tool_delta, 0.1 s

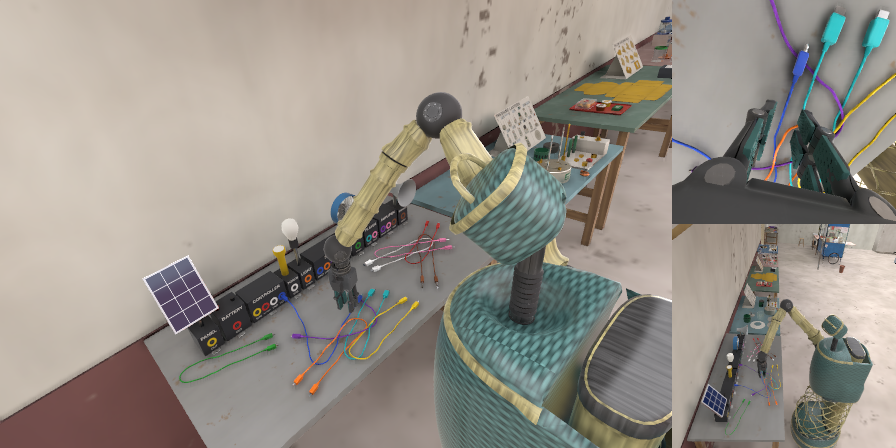R -91 916 967, 1 100 1, 87 0 -49, 31. Base. Camera 976, -7 52 85, 99 14 0

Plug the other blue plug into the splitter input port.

R534502495500500497500 B500500500
